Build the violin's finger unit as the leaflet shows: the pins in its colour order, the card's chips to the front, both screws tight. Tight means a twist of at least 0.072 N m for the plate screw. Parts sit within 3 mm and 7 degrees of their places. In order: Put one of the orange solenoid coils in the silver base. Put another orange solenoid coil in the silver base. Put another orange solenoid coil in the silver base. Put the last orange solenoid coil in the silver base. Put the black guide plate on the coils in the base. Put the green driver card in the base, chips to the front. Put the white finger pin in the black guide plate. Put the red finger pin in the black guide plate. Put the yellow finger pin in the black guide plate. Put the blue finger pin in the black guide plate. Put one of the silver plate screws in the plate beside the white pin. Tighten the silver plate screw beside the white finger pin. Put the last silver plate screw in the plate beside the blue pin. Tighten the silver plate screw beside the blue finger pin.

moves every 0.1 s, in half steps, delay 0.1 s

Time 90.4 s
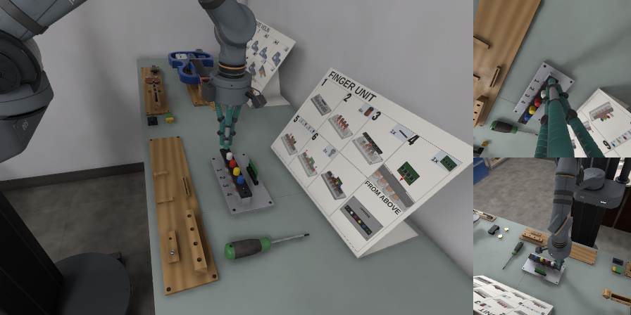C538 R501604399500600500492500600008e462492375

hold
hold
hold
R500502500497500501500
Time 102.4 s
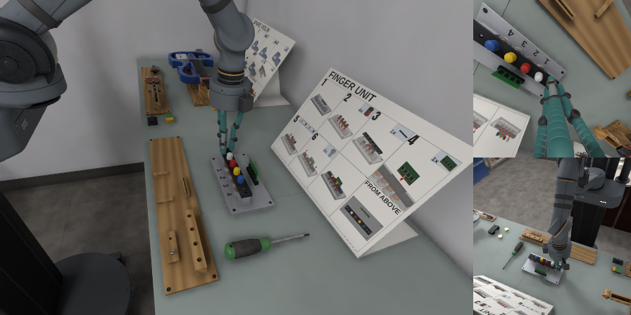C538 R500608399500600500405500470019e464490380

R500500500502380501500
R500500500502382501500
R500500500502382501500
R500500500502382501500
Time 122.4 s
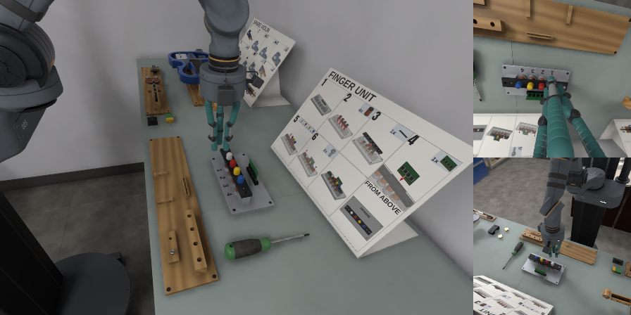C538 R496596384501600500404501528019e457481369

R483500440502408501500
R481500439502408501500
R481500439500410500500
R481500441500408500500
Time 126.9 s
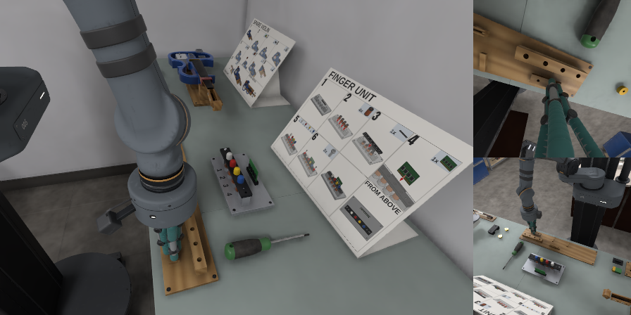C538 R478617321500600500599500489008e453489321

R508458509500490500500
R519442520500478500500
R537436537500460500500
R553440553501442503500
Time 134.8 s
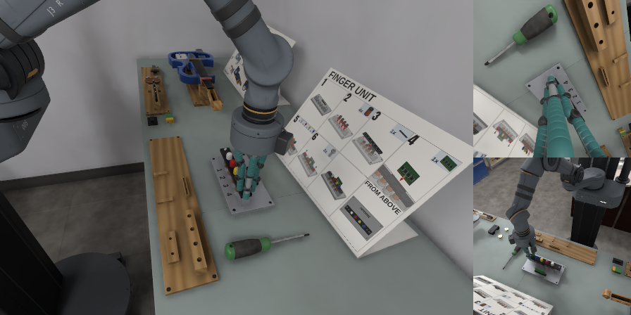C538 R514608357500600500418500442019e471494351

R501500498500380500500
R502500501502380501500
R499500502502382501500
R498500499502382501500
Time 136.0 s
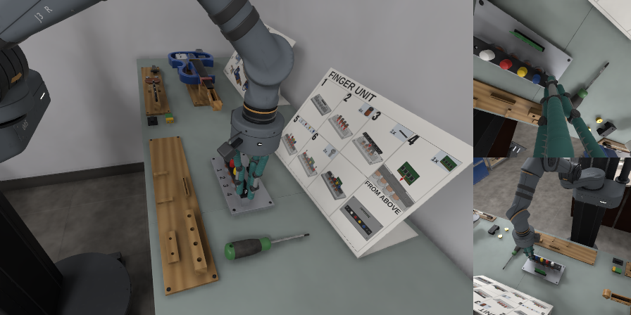C538 R515608357500600500599500516019e469496348

R500500500500476500500
R500500500
R500500500500500500500
hold
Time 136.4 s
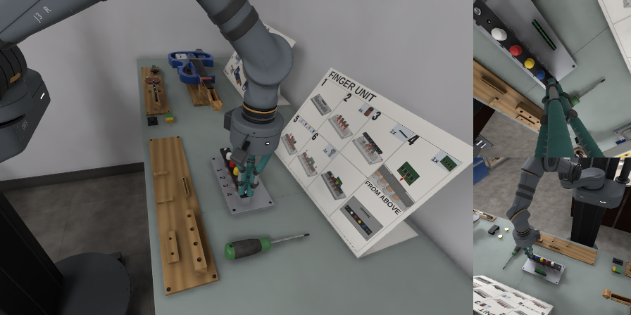C538 R514608357500600500593500536008e469496348

hold
hold
R501500498500508500500e498506495
R501500498500550500500
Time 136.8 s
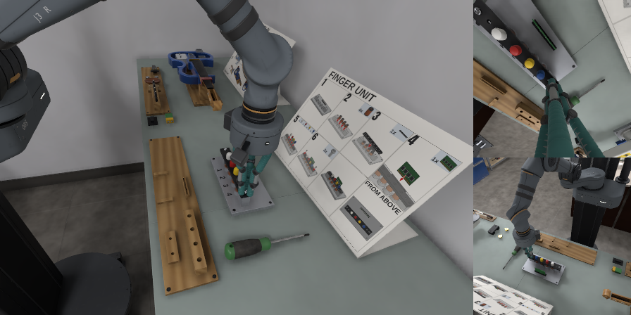C538 R514608357500600500593500536008e469496348

R500502500500596500500
R500502500500616500500
R500502500499618502500
R500502500499618502500
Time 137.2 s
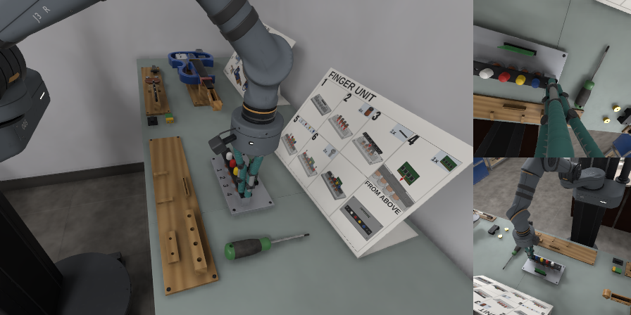C538 R514608357500600500594500467008e469496348

R500502500498618499500
R500502500498618499500
R500502500500618500500
R500502500500620500500
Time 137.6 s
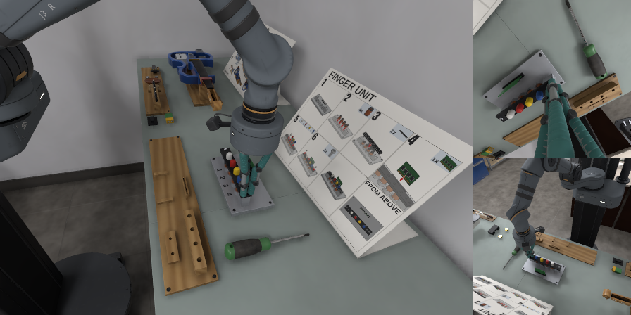C538 R514608357500600500533500406008e470496349

R500502500499618502500e499504497
R500502500500618500500
R500502500500618500500
R500502500500618500500
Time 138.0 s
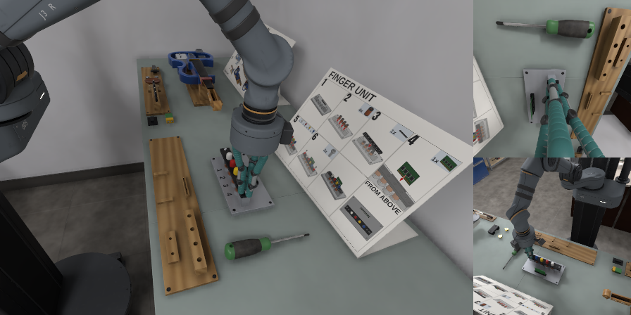C538 R514608357500600500447500415008e470496349

R500500500499620502500
R500500500499618502500
R500500500497618501500
R500500500498618499500
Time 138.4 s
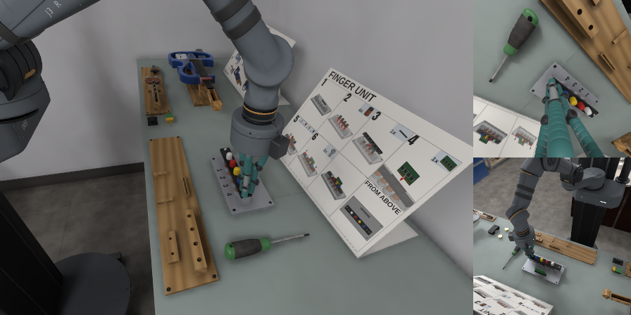C538 R514608357500600501401500489008e471494350

R500500500498618499500
R500500500500618500500
R500500500499620502500
R500500500499618502500
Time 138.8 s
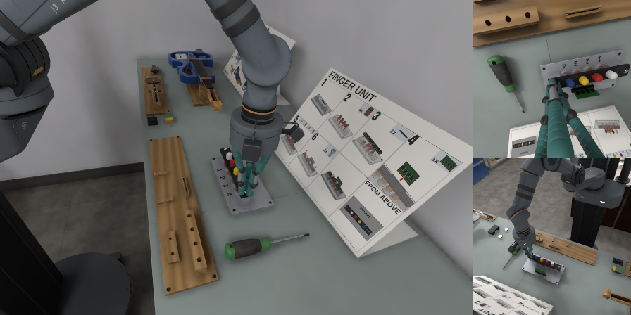C538 R514608357501600500430500571008e471493352

R500500500499610502500
R500500500500570500500
hold
hold
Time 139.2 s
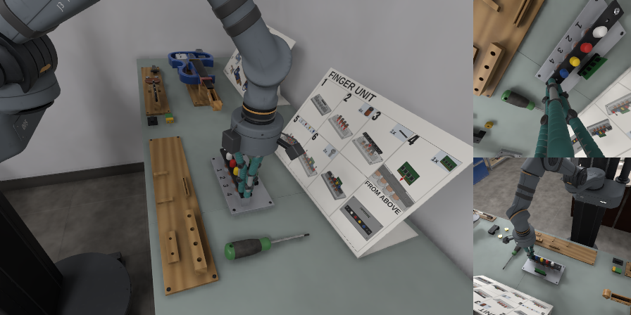C538 R514608357500600500486500599008e471493353

hold
R500500500500500500511
hold
hold
hold
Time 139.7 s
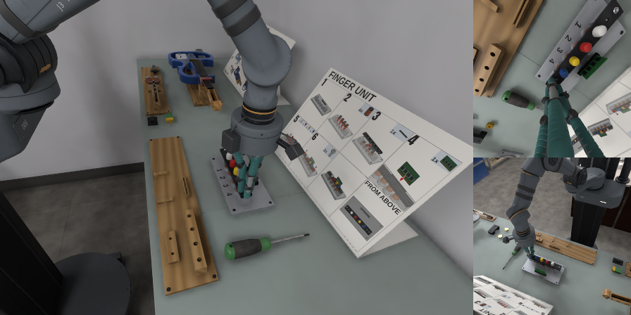C538 R514608357500600500486500599014e471493353

hold
hold
R500502500500474500500
R500500500500426500500
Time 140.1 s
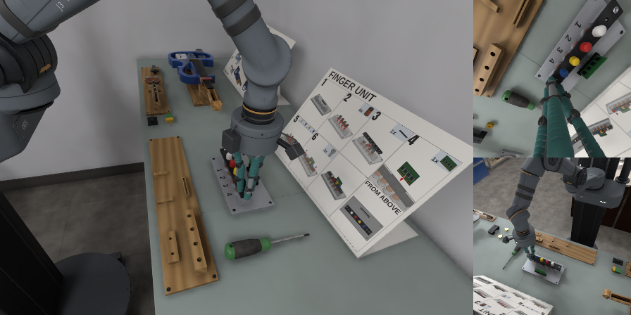C538 R514608357500600500484500599018e471493353

R500500500500392500500
R501500498500382500500
R498500499500380500500e496508486
R497500501502380501500
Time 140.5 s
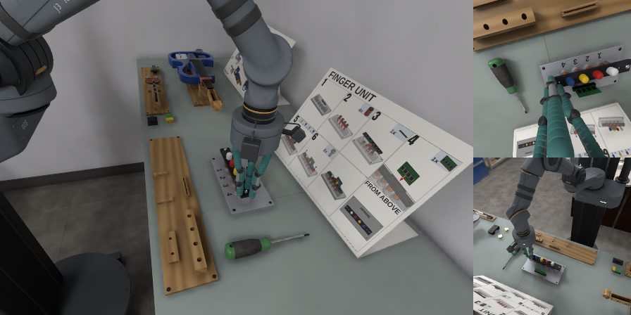C538 R515608357500600500419500558019e471493353

R498500499502382501500
R500500500503382499500
R502500501503380499500
R501500498500382500500
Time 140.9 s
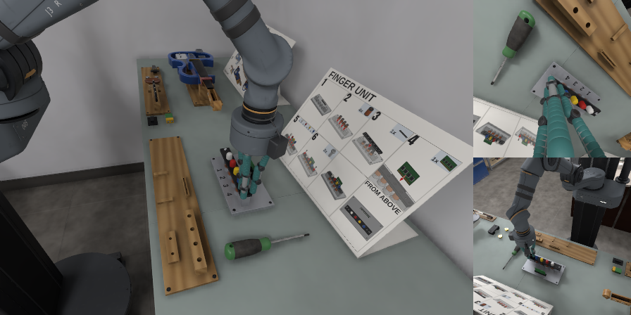C538 R514608357500600500404500472019e470494350

R501500498500382500500
R500500500502380501500
R500500500502382501500
R499500502502382501500
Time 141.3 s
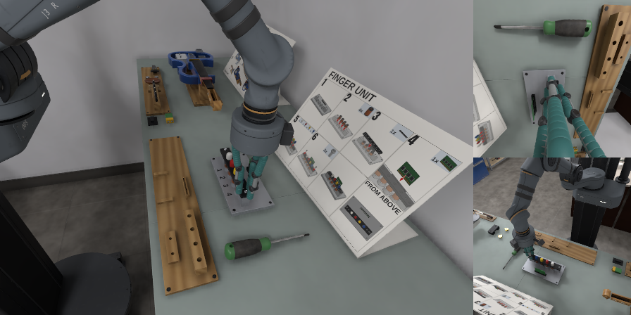C538 R514608357500600500462500407019e470495349

R500500500500382500500
R502500501501382498500
R500500500502382501500
R498500499502382501500
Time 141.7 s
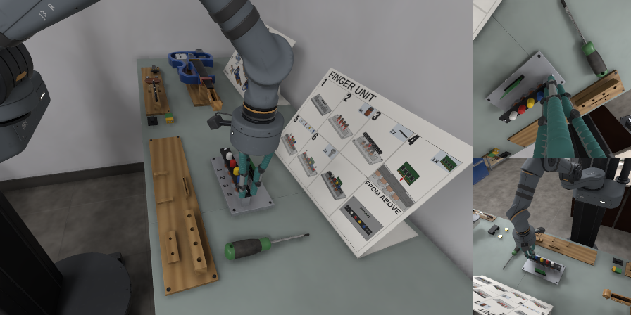C538 R514608357500600500549500413019e470496349

R501500498500380500500
R502500501500380500500
R502500501500382500500
R500500500502382501500e496510491
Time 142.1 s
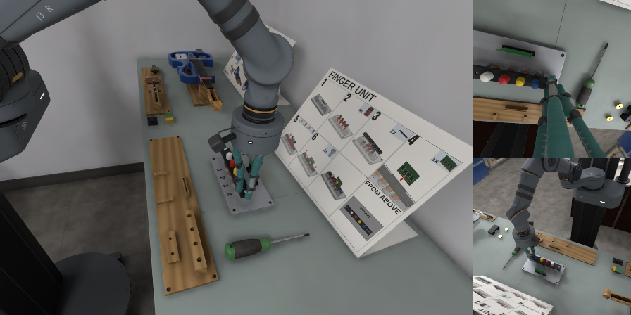C538 R515608357500600500599500484019e469496349

R498500499502408501481
R499500497500456500500
hold
hold
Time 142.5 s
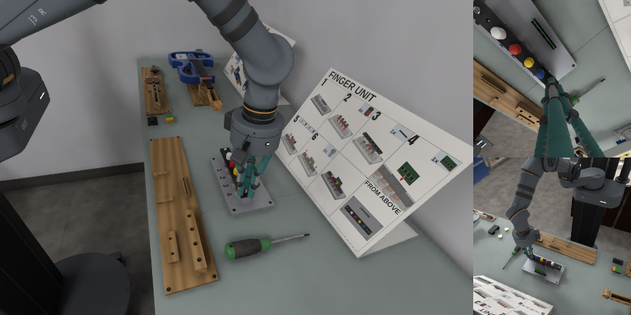C538 R514608357500600500593500536010e469497347

hold
hold
hold
hold
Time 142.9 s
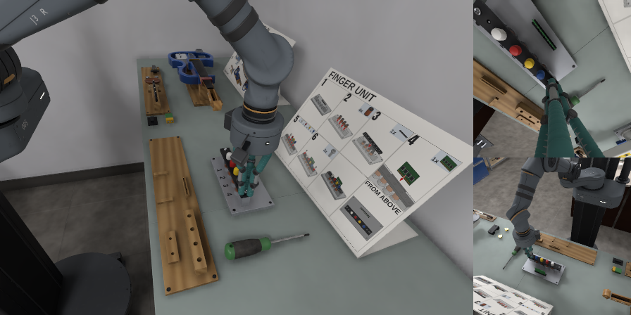C538 R514608357500600500593500536008e469497348

R501500498500526500500
R501502498500574500500
R500502500500608500500
R500502500498618499500
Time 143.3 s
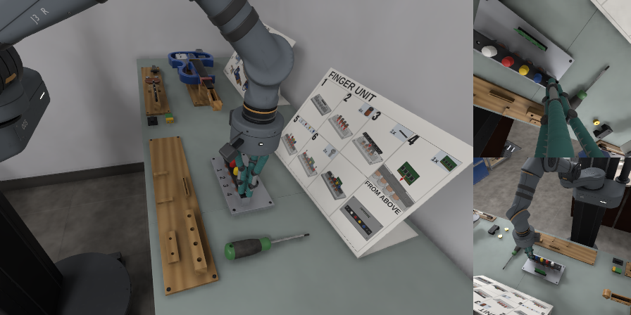C538 R514608357500600500600500500008e469497348

R500502500498618499500
R501502498500618500500
R501502498500618500500
R500502500500618500500
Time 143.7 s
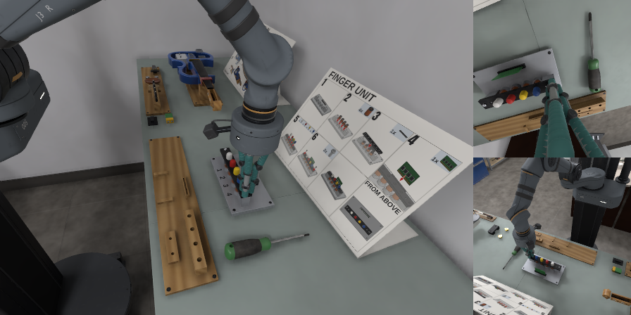C538 R514608357500600500563500422008e469496349

R500502500500618500500
R500502500500620500500
R500502500500620500500
R500502500499618502500e500502500
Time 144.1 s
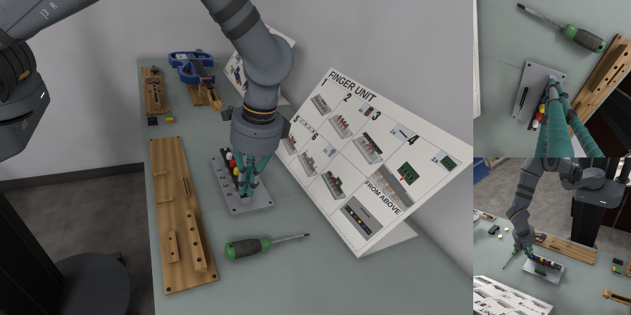C538 R514608357500600500477500403008e470495349

R500502500499618502500
R500500500498618499500
R500500500498618499500
R500500500500618500500
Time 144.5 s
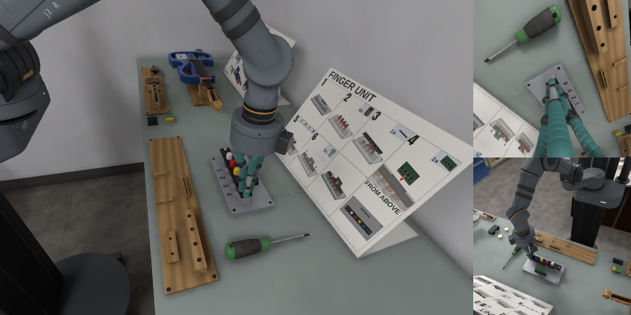C538 R514608357500600500410500457008e470495350

R500500500500618500500
R500500500499618502500
R500500500499618502500
R500500500497620501500
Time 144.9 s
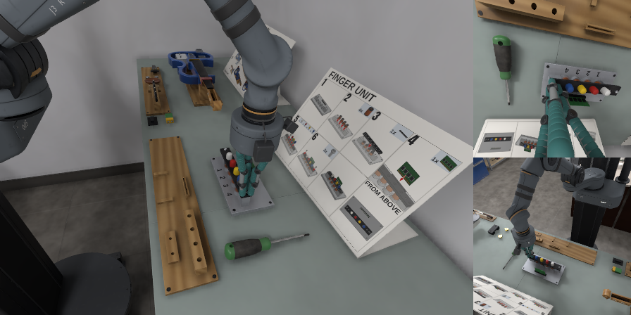C538 R514608357500600501410500543008e471494351

R500500500497618501500
R500500500497618501500
R500500500500592500500e500498500
R500500500500544500500
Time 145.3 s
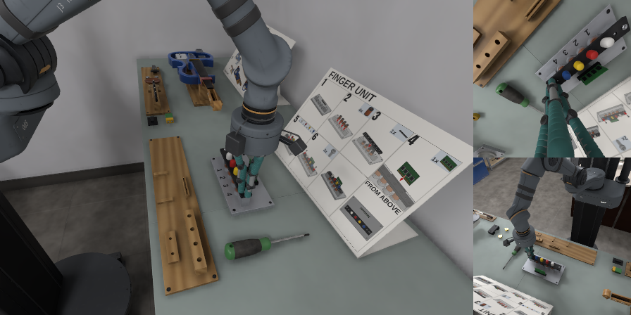C538 R514608357500600500476500597008e471493353

R500500500500512500500
hold
hold
R500500500500498500511
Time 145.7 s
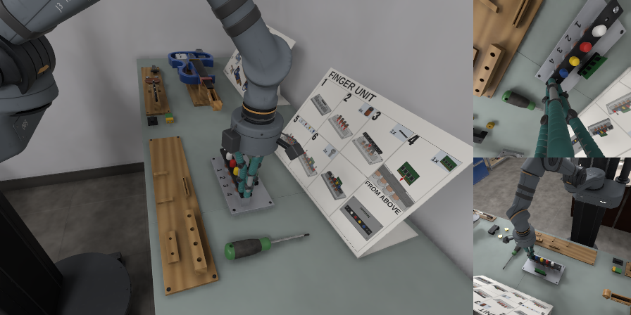C538 R514608357500600500487500599008e471493353

hold
R500500500500500500500
hold
R500502500500474500500
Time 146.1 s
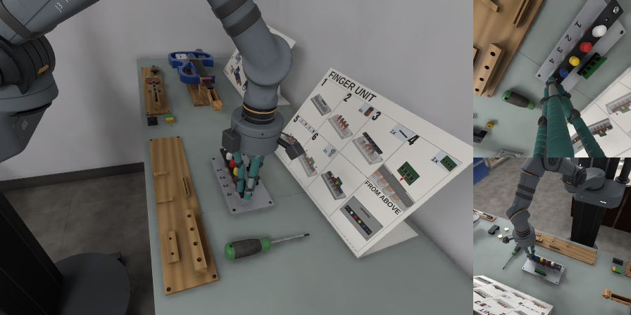C538 R515608357500600500486500599019e471493353

R500500500500426500500
R498500499500392500500
R501500498500382500500
R500500500500380500500
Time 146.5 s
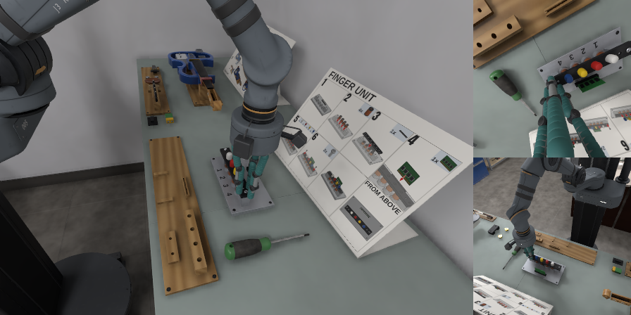C538 R514608357500600500434500575019e471493352

R499500502502380501500
R500500500502380501500
R501500498503382499500
R500500500503382499500
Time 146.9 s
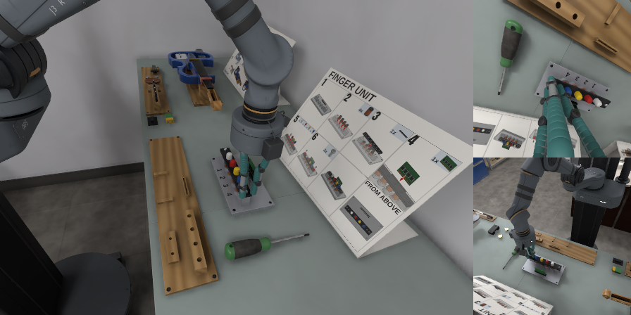C538 R515608357500600500400500494019e471494351

R500500500500382500500
R500500500500382500500e496508491
R500500500502380501500
R499500497502382501500
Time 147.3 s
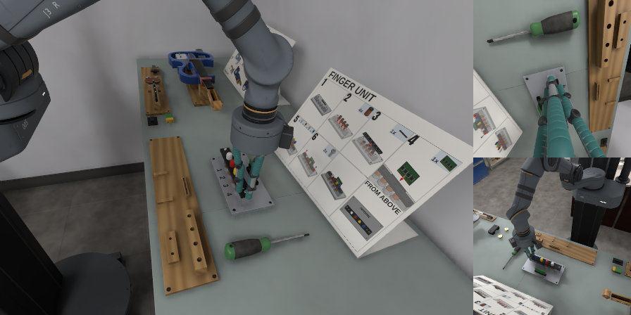C538 R515608357500600500442500418019e470495350

R500500500503382499500
R501500503503380499500
R500500500500382500500
R501500498500382500500
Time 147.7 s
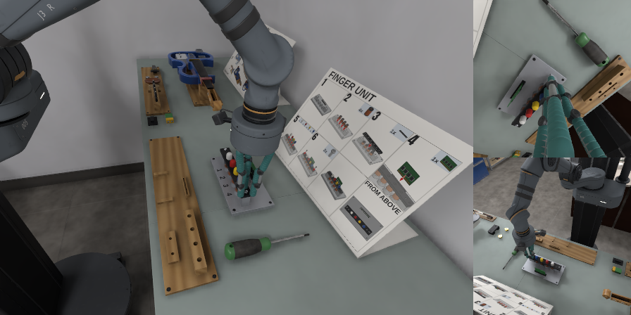C538 R514608357500600500528500404019e470496349

R500500500500382500500
R500500500500380500500
R500500500502380501500
R500500500502382501500
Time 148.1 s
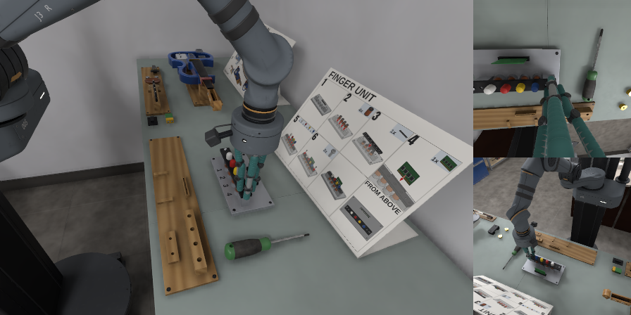C538 R514608357500600500593500463019e469496348

R500502500500382500500
R500500500500408500481
R498500499500456500500
R500500500
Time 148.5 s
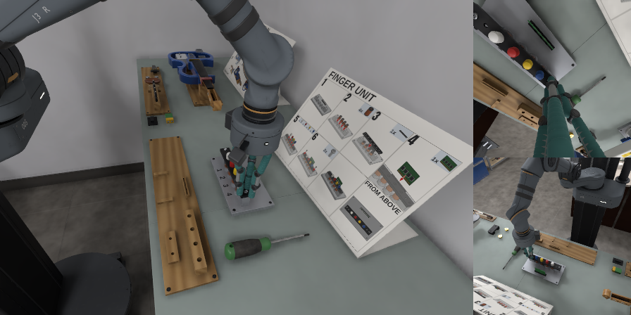C538 R514608357500600500594500535015e469497348

hold
hold
hold
hold
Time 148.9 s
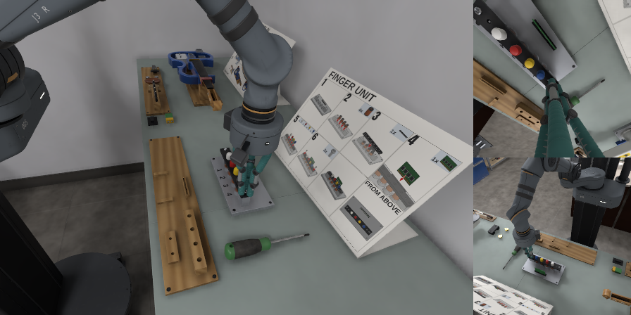C538 R514608357500600500593500536008e469496348

hold
R501500498500528500500
R501502498500574500500e501504498
R501502498499608502500
